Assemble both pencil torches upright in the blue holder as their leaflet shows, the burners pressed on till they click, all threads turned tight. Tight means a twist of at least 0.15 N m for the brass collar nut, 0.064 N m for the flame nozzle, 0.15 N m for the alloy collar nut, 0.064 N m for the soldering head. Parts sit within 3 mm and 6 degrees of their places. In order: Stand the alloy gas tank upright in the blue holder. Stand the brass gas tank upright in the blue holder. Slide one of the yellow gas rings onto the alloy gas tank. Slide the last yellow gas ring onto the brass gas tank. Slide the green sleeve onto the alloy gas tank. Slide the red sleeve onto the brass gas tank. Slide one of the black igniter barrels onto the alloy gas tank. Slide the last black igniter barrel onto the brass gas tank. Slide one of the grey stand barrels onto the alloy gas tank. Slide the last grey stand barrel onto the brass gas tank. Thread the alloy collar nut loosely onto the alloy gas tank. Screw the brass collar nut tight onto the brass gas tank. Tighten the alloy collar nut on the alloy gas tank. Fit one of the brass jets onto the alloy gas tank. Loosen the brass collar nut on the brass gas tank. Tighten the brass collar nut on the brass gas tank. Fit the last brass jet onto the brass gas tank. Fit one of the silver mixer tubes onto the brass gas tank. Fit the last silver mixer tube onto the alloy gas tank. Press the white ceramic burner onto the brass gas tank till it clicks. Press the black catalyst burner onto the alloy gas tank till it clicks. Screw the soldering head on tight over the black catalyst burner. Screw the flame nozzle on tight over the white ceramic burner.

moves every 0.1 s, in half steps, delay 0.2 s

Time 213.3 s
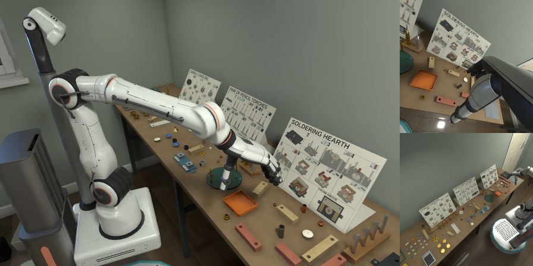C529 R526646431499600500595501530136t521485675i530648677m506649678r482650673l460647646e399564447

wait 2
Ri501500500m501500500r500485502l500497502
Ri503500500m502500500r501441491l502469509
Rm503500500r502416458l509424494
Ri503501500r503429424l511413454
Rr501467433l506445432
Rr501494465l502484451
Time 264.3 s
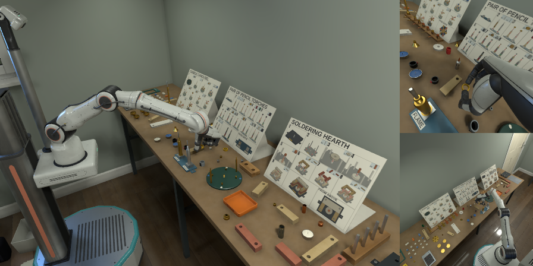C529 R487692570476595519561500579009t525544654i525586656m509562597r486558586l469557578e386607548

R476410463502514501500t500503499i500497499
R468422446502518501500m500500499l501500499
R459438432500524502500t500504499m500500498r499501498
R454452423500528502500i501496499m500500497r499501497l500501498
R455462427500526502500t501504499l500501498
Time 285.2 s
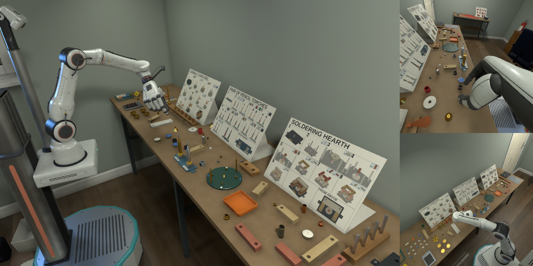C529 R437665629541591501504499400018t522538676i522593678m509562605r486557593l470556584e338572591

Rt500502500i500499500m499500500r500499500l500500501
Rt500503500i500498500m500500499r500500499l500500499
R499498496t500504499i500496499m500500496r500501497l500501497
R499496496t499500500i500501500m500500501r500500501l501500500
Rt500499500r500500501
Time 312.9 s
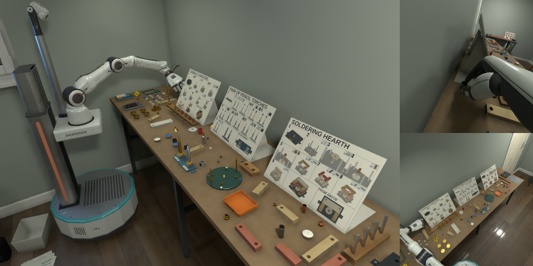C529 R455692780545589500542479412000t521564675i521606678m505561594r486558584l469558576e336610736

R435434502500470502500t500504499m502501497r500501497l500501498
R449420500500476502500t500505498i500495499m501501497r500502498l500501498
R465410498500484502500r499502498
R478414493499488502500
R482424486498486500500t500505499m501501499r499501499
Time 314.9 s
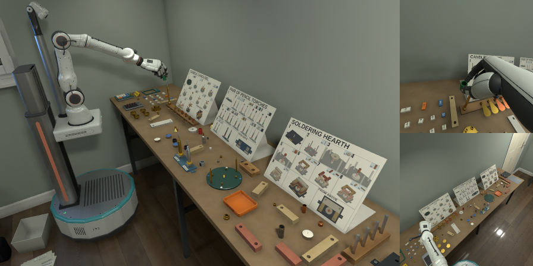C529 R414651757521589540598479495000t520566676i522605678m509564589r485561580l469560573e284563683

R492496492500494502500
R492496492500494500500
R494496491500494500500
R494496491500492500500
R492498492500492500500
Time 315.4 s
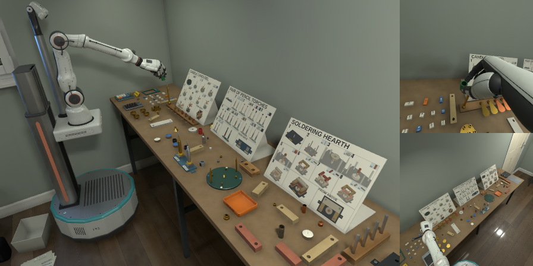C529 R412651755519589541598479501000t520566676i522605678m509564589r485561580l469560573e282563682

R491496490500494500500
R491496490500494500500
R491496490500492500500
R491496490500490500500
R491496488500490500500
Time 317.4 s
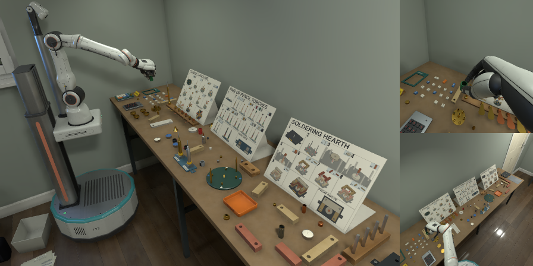C529 R395645738494589545582479553000t520566676i521605678m509564589r485561580l469560573e277563681

hold
R498500500
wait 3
B500499500
B500495500
B501490500
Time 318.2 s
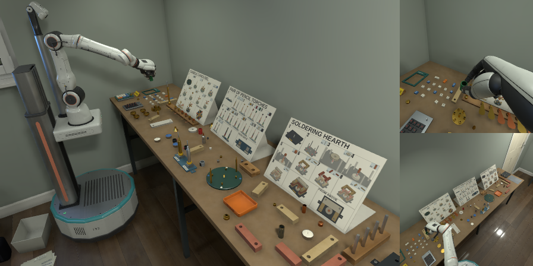C529 R395645738494589544582479553000t520566676i521605678m509564589r485561580l469560573e277563681

B501484500
B501479500
B501473500
B502468500
B502463500
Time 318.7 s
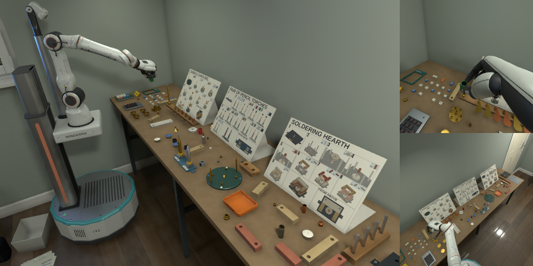C529 R398645731494589544582479553000t520566676i521605678m509564589r485561580l469560573e280563672

B502459500
B503453501
B503450501
B503446500
B503442500
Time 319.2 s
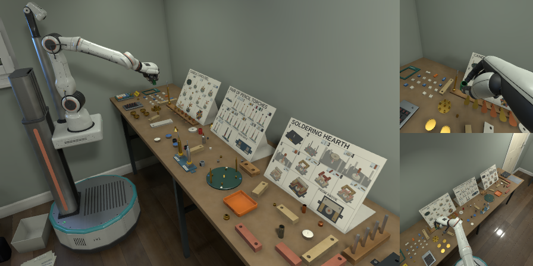C529 R406645710494589544582479553000t520566676i521605678m509564589r485561580l469560573e289563649

B504438500
B504435500
B503434500
B503432501
B504429501
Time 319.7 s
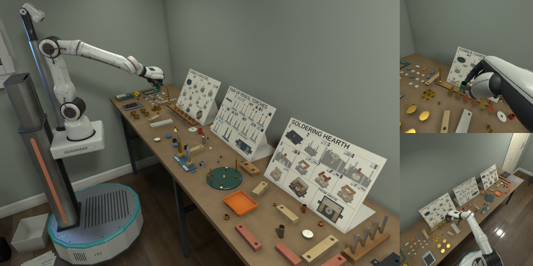C529 R417645682494589544582479553000t520566676i521605678m509564589r485561580l469560573e299563624

B505427500
B504428500
B504426500
B504426500
B504428501
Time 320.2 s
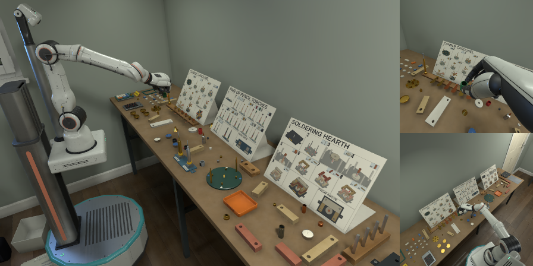C529 R432645642494589544582479553000t520566676i521605678m509564589r485561580l469560573e316563580

B504428501
B504429500
B504432500
B504434500
B504436500
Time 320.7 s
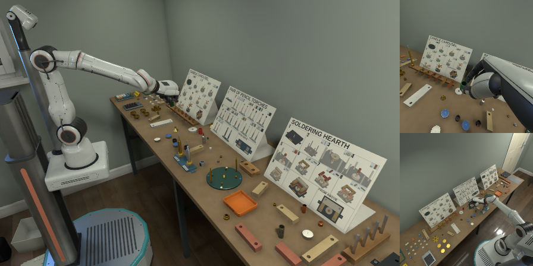C529 R446645609494589544582479553000t520566676i521605678m509564589r485561580l469560573e328563551

B503440500
B503442501
B503445501
B503451500
B503455500
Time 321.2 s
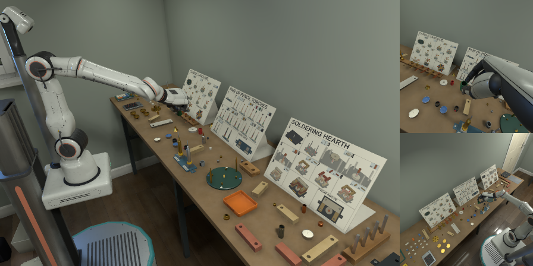C529 R459645574494589545582479553000t520566676i521605678m509564589r485561580l469560573e342563513

B502460500
B502464500
Rt502507497 B502469500
B501474500
B501480500
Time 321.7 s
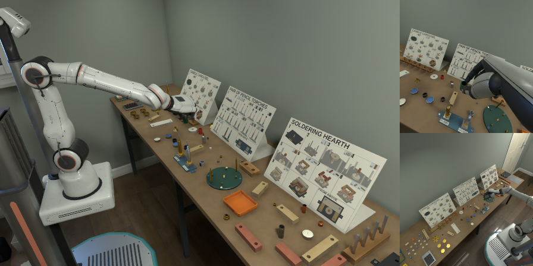C529 R467645554494589545582479553000t520566676i521605678m509564589r485561580l469560573e349563496

B501486500
B501491500
hold
hold
Rt500506498
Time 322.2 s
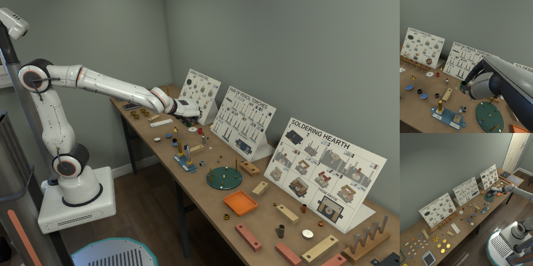C529 R471645545494589545582479553000t521566675i521605678m509564589r485561580l469560573e353563487

hold
hold
R499512488
R499526480
R499540480
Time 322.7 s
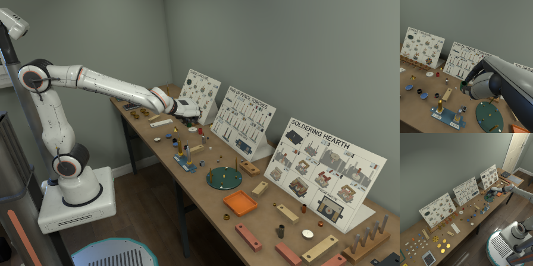C529 R471646545494589544582479553000t521566675i521605678m509564589r485561580l469560573e353563487

R499546486500502500500
R500542492
R500530498
R498516500
hold
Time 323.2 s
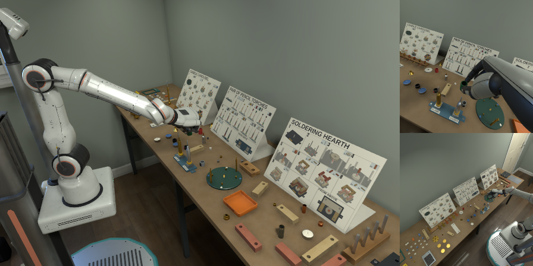C529 R471656541494589545583479553000t521566675i521605678m509564589r485561580l469560573e357563487

hold
hold
R500498498
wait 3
R493500487501500506500
R487502479502500510500
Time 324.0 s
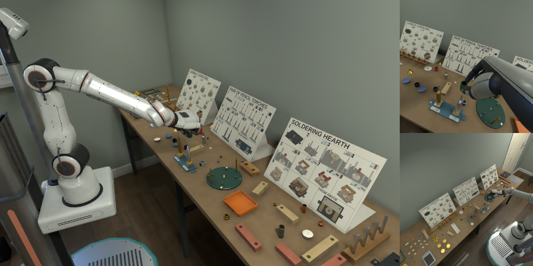C529 R471658541494589544582479553000t521566675i521605678m509564589r485561580l469560573e357563487

R487508481502500508500
R491514488501498506500
R494522493499498504500
R497524497
R500516498
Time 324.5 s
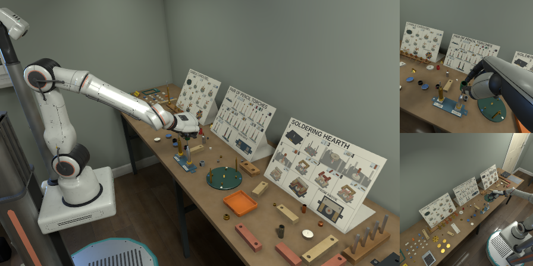C529 R468660538489588546583483553000t521566675i521605678m509564589r485561580l469560573e359563487

hold
hold
R498498500
hold
hold
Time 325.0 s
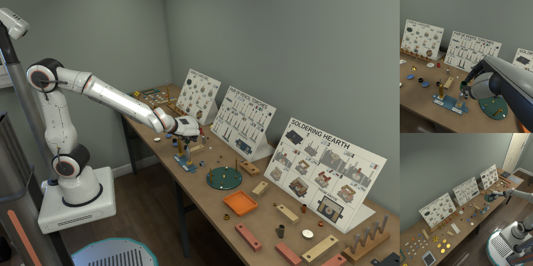C529 R468663537488588545583484553000t521566675i521605678m509564589r485561580l469560573e360563487

hold
R500518498
R500538500
R498542500
R498536500498500499500
R498530499
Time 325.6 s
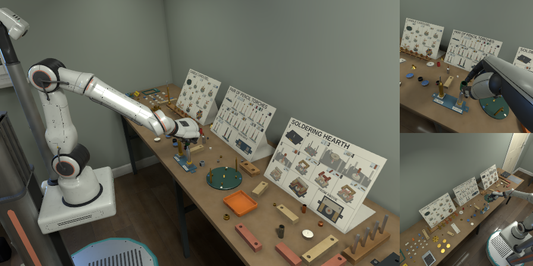C529 R468667537488588545583484553000t521566675i521605678m509564589r485561580l469560573e363563487

R498528499
R500536500
R500550500
R500560500
R500560498
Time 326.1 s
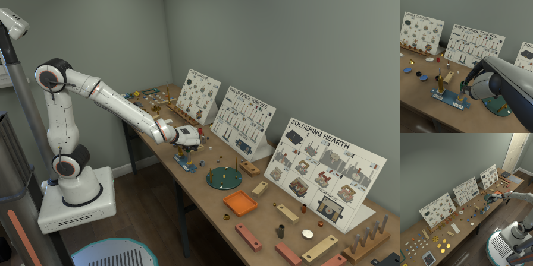C529 R468678538488589544583485553000t521566675i521605678m509564589r485561580l469560573e371564487

R498548499500502500500
R498530499
R498512499
hold
R500500500
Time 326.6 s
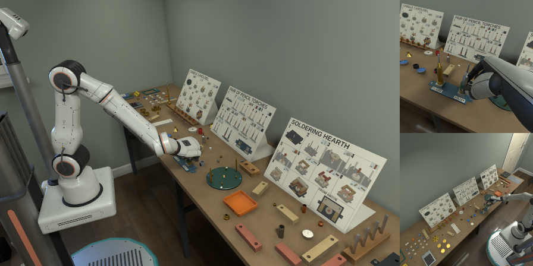C529 R468691538488589544584485553000t521566675i521605678m509564589r485561580l469560573e379566487

hold
Rt500506498
R498500499t500503499i501497500
Rt500499500i500501500
hold
Rt500498500i500501500
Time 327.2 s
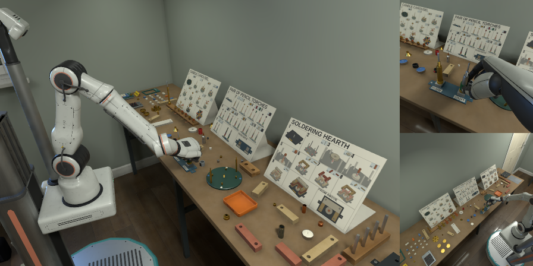C529 R468691537489589544584485553000t521566675i522606678m509564589r485561580l469560573e379566487

Rt500498500i500502500
Rt500496500i500503500
Rt500484501i500509500m500498507r500498505l500500503
Rt501475501i500513500m500499508l501497507
Rt501467501i500517500m500499508r501496506l502495506
Rt500472501i500511500m500500509r500499507l501497506
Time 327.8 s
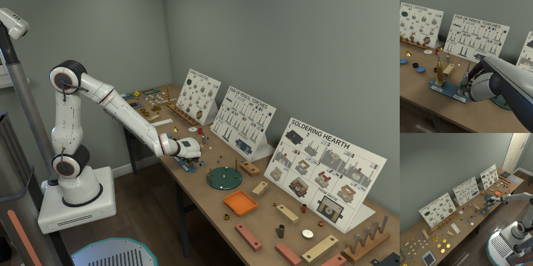C529 R468691537488589544584485553006t521560676i522611678m509564590r485560581l468560573e379566487

Rt500482500i500504500m500499508r500499506l500501504
Ri500498500m500499506r500500506l500501504
Ri500496500m500500503r500500503
Ri500495500r500500503
Rt500499500i500495500l501499501
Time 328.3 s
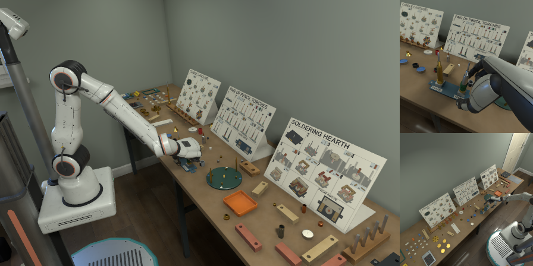C529 R468691537488589544584485553049t521523677i522625678m509562604r486557592l469556583e379566487

Ri500495500r500500501l501499501
Ri500496500
Ri500496500
Ri500496500
Ri500495500
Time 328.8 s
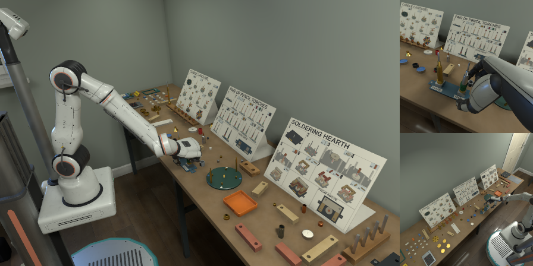C529 R468691537488589544584485553047t521522677i522618678m509562605r486557594l470555584e379566487

Ri500495500
R500490500t500496500i500501500
R500470500i500502500
R498446499t500497500
R498426499
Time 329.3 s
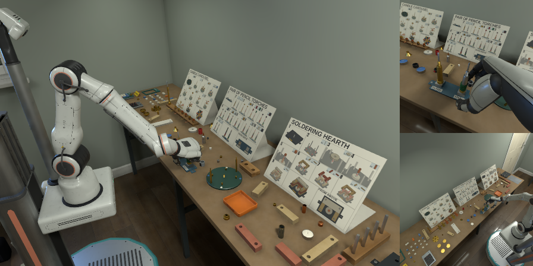C529 R468690538488589544584485553045t521521677i522612678m509562605r486557594l470555584e378566487

R500410498
R500404500
R498408500
R498416500
R499434504
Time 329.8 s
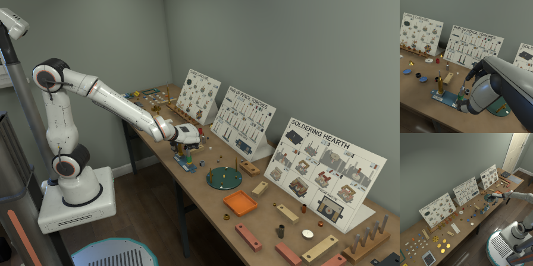C529 R468668537489589544584484552049t522518677i522614678m509562605r486557594l470555584e360563487

R502460516500496502500
R506484534498496500500
R511508553496494501500
R514520573496492499500
R517528593494490499500
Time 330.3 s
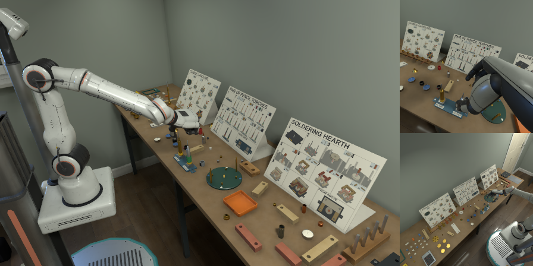C529 R468656543488590542583486554049t522518677i522614678m509562605r486557594l470555584e359563487

R517532603491490498500
R518534607491490498500
R518532607493490496500
R518532609495492495500
R518532607495492495500
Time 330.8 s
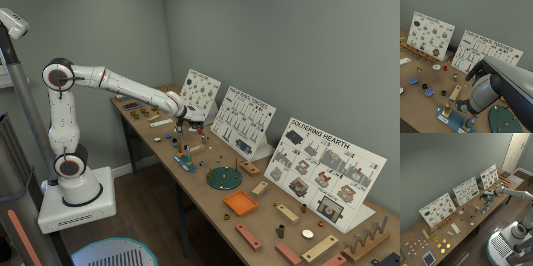C529 R473664565483593534577491563049t522518677i522614678m509562605r486557594l470555584e372565492

R518532607493490496500
R518530607493490496500
R517530605495490495500
R517532605495490495500
R518532607495490495500
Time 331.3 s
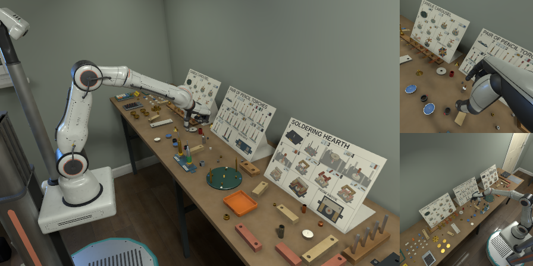C529 R478674595482595523570496571049t522518677i522614678m509562605r486557594l470555584e389571506

R515530603495490495500
R512528592497492495500
R512528575497494495500
R508530550499496496500
R504532526501498496500
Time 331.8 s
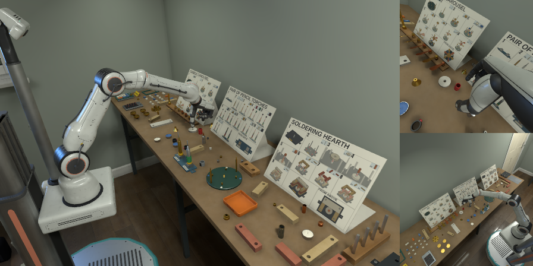C529 R483683622482597514562501578049t522518677i522614678m509562605r486557594l470555584e402585523

R502534508
R500528500
R501516496
R499502496502500500500
R500496498
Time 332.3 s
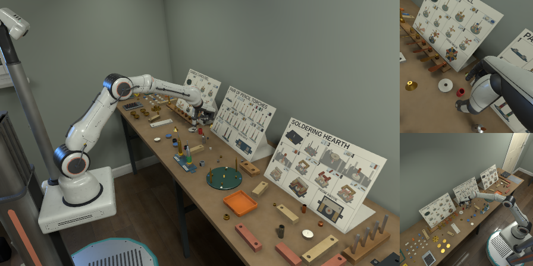C529 R484692630483598512560501580049t522518677i522614678m509562605r486557594l470555584e406592529

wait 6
R499496496
hold
R499496496
hold
hold
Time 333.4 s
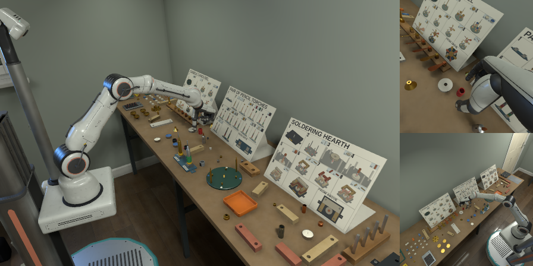C529 R485693629483598513560500580049t522518677i522614678m509562605r486557594l470555584e406592529

Rt500506500i500496500
Rt500511500i500490500
Rt500513500i500488500
Rt500511500i500488500
Rt500510500i500489500
Rt500503500i500494500
Rt500503500i500495500
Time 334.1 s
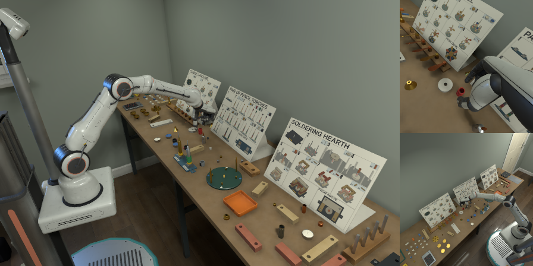C529 R485693629483598513560500580028t522532677i522601678m509562605r486557594l470555584e406592529

Rt500500499
Rt500504499i500494499m500500498r500500498l500500498
Rt500502500i500499500m500500501r500501500l501500500
R500504498i500497499m499500500r500500499
R502518500t499498501i499502500m500500501r500500501l500500501
